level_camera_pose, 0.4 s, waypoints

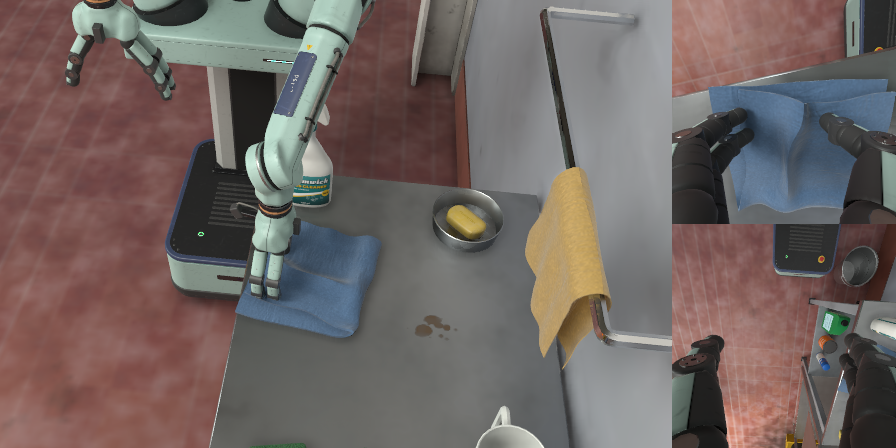R -366 885 1078, 0 100 0, 100 0 -9, 152, tips 0 -92 177, 15 90 178, -15 90 178. L -59 1124 824, 0 100 -3, 23 3 97, 91, tips 0 59 176, 15 -57 177, -15 -53 178. Camera 2033, 4 77 64, 100 -5 0
R408721520500600500600500491152t500500500i500500500m500500500 L485781456500600497523503597091t500500500i500500500m500500500

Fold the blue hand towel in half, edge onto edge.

R409721519 L485781455500600497523503597054t500476498i500519500m500518498
